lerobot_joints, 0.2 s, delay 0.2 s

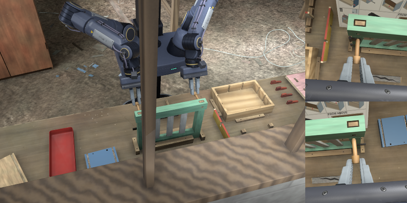R joints 48 35 71 106 -72 60 48, 518 -237 227, 43 -1 -90, -1 -100 0, 14. L joints -29 33 0 97 -43 44 55, 524 33 226, 42 0 -91, -1 -100 0, 14. Torso joints 513. Base. Camera 1387 -418 1143, -67 20 -72, 27 96 1
{"right_j1.pos": 48.4, "right_j2.pos": 34.9, "right_j3.pos": 70.6, "right_j4.pos": 106.2, "right_j5.pos": -72.1, "right_j6.pos": 60.0, "right_j7.pos": 48.0, "right_grip.pos": 13, "left_j1.pos": -29.4, "left_j2.pos": 33.2, "left_j3.pos": -0.1, "left_j4.pos": 97.5, "left_j5.pos": -43.3, "left_j6.pos": 43.7, "left_j7.pos": 54.9, "left_grip.pos": 13, "t1.pos": 512.6, "forward.pos": 0.0, "left.pos": 0.0, "turn_left.pos": 0.0}

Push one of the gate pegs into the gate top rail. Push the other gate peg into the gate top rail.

{"right_j1.pos": 47.0, "right_j2.pos": 35.5, "right_j3.pos": 68.8, "right_j4.pos": 106.0, "right_j5.pos": -74.3, "right_j6.pos": 59.1, "right_j7.pos": 50.5, "right_grip.pos": 0, "left_j1.pos": -28.0, "left_j2.pos": 34.3, "left_j3.pos": 0.9, "left_j4.pos": 94.6, "left_j5.pos": -41.7, "left_j6.pos": 45.3, "left_j7.pos": 51.8, "left_grip.pos": 0, "t1.pos": 512.6, "forward.pos": 0.1, "left.pos": -0.1, "turn_left.pos": 0.0}
